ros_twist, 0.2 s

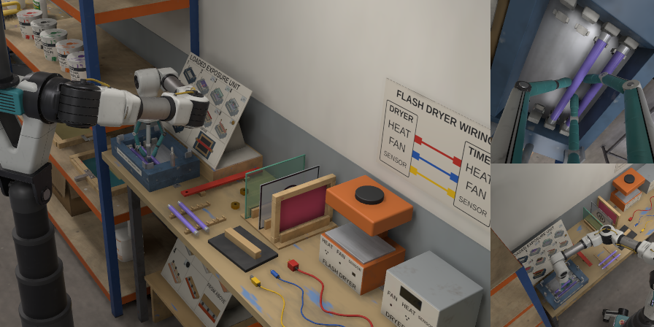R 577 -91 47, 0 0 -100, -82 58 0, 26, tips 0 -8 200, 20 16 200, -20 16 200. Base. Camera -1400 -1221 1331, 81 31 -50, 37 -93 1

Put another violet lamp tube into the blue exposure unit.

twist: {linear: {x: 0.000, y: 0.000, z: 0.000}, angular: {x: 0.00, y: 0.00, z: 0.00}}
gripper: {position: 0.045}
thumb: {thumb_x: 0.000, thumb_y: -0.102, thumb_z: 0.022}
index: {index_x: 0.070, index_y: 0.070, index_z: 0.004}
middle: {middle_x: -0.070, middle_y: 0.070, middle_z: 0.004}
cmd_vel: {linear: {x: 0.000, y: 0.000}, angular: {z: 0.00}}
